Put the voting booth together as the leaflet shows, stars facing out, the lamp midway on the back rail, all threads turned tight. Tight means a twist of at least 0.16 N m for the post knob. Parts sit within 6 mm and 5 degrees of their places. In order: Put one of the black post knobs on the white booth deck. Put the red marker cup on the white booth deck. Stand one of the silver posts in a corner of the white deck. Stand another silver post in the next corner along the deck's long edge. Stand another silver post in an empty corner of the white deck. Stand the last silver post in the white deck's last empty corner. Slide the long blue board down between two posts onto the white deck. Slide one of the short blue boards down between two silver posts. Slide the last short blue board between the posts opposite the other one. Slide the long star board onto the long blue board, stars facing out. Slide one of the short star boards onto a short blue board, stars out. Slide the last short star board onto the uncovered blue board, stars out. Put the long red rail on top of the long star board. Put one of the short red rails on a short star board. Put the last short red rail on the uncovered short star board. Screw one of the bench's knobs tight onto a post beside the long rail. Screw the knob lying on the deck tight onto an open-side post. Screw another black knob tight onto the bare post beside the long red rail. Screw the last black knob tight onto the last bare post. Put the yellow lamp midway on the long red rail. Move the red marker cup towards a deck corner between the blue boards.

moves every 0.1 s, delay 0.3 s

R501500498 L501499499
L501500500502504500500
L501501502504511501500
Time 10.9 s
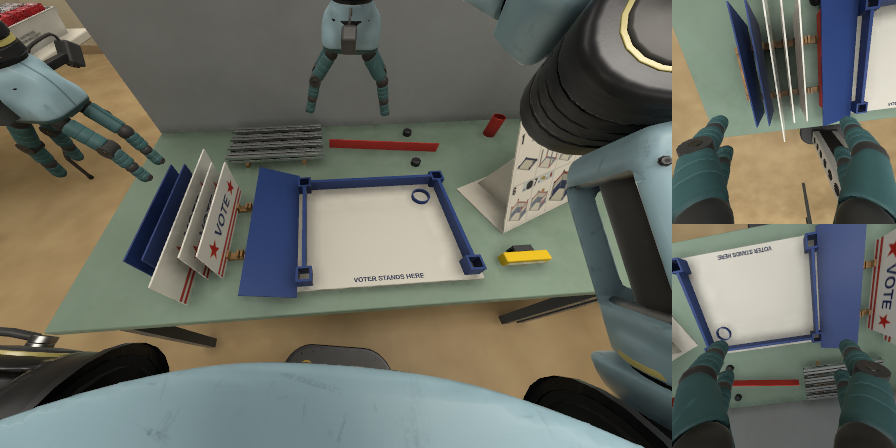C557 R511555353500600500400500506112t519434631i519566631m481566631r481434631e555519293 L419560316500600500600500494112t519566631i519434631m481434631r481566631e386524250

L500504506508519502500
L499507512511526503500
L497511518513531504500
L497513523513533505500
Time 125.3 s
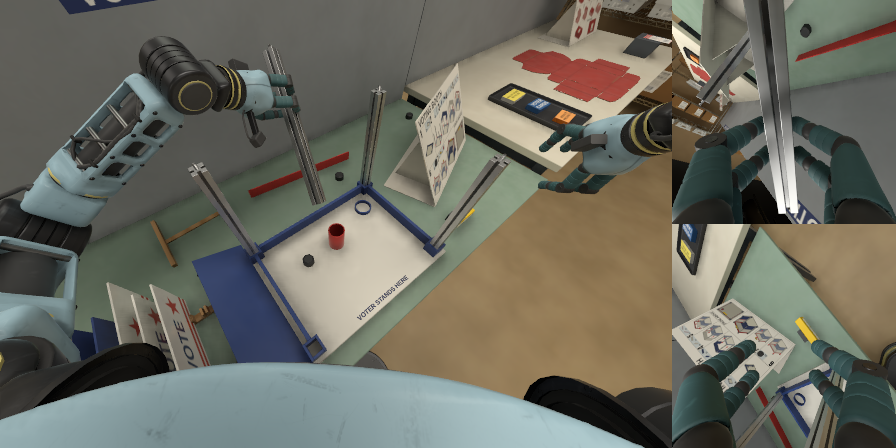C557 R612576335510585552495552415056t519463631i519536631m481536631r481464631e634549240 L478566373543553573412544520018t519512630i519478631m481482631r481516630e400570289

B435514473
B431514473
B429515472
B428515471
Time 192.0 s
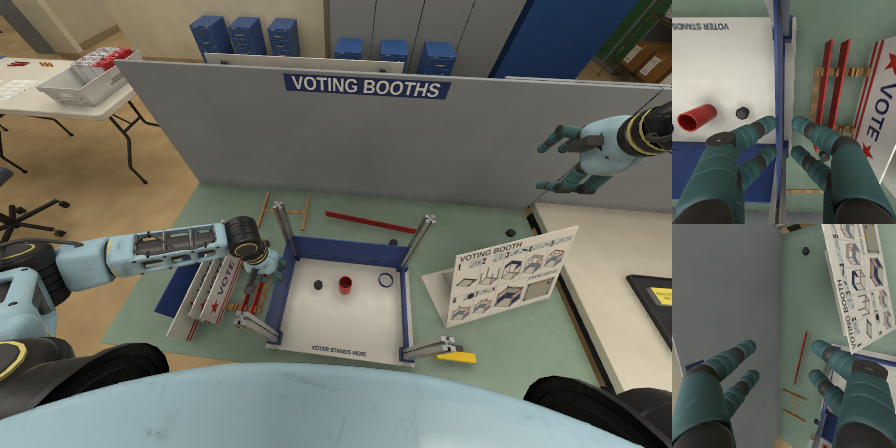C556 R612577335510585552495552415056t519463631i519536631m481536631r481464631e634549238 L458659312503600502401503511014t519515631i519485631m481484631r481516631e393576275

L414511511500500502500
L414510511
L414509511
L414508512
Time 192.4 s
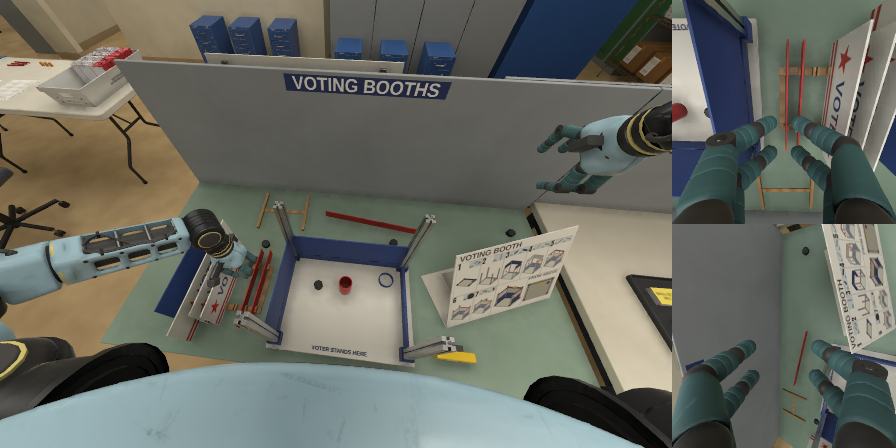C556 R612577335510585552495552415056t519463631i519536631m481536631r481464631e634549238 L437658315502600501401502511014t519515631i519485631m481485631r481516631e385568265

L414506512500499501500
L418507511
L424508510e503503507
L438511508500500502500
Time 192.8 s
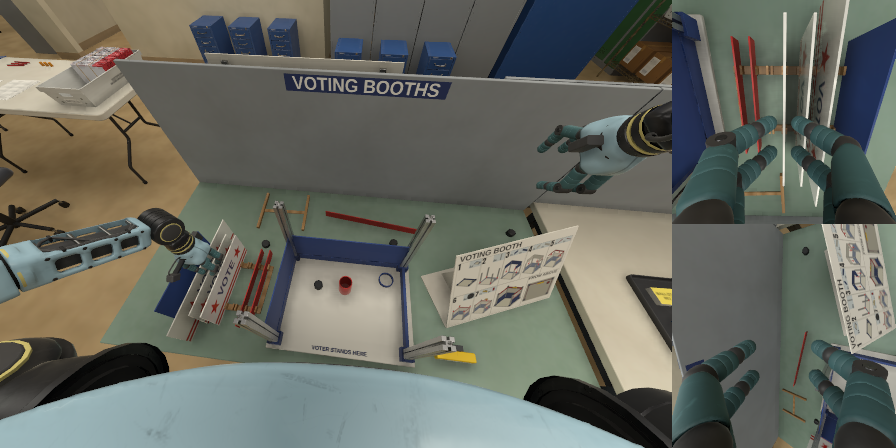C556 R612577335510585552495552415056t519463631i519536631m481536631r481464631e634549238 L406662319501600500401501511014t519515631i519485631m481485631r481516631e382564259

L454515506
L472516503
L486512501
hold
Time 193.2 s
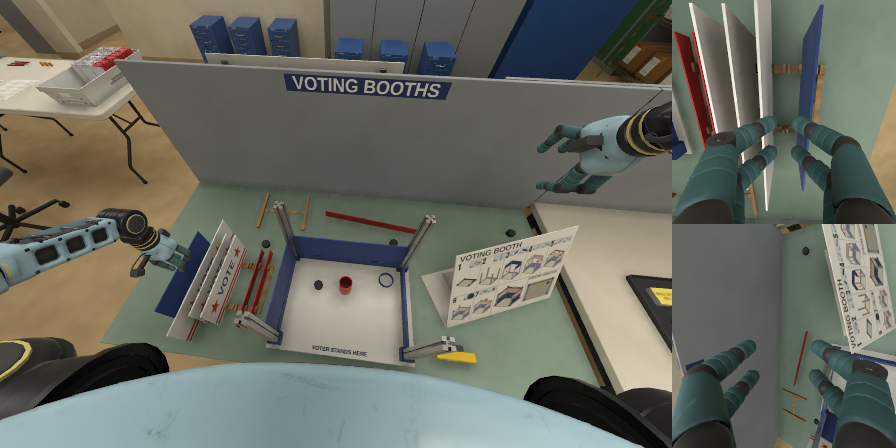C556 R612577335510585552495552415056t519463631i519536631m481536631r481464631e634549238 L383664322502600500401502510014t519515631i519485631m481485631r481516631e383565261

hold
hold
hold
hold
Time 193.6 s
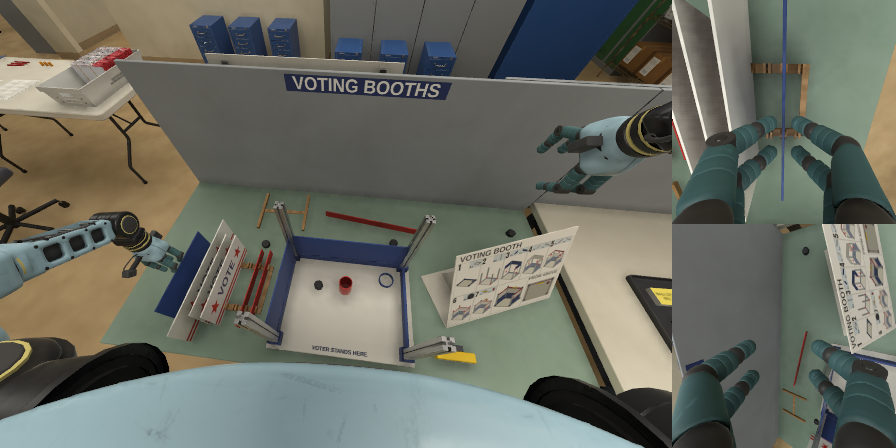C556 R612577335510585552495552415056t519463631i519536631m481536631r481464631e634549238 L374669323500600500401500510014t519515631i519485631m481485631r481516631e385568263

hold
L501499500
hold
hold
L501499499
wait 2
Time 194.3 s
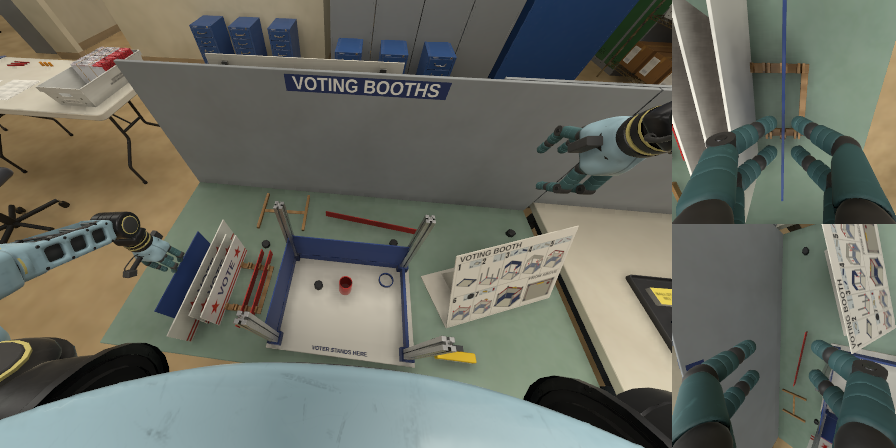C556 R612577335510585552495552415056t519463631i519536631m481536631r481464631e634549238 L374669324500600500401500510014t519515631i519485631m481485631r481516631e385568263

hold
L500508500
L500516500
L500522500
L501523499
L501519499
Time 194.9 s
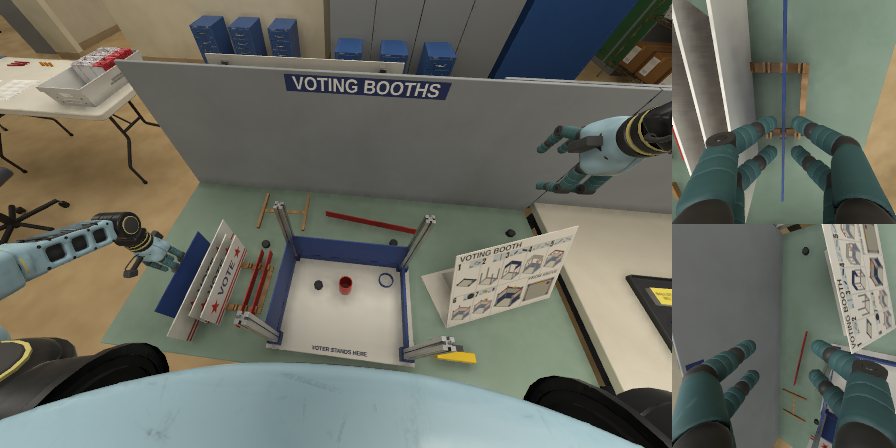C556 R612577335510585552495552415056t519463631i519536631m481536631r481464631e634549238 L374670324500600500401500510014t519515631i519485631m481485631r481516631e385568264

L500514499
L500509499
L500504499
hold
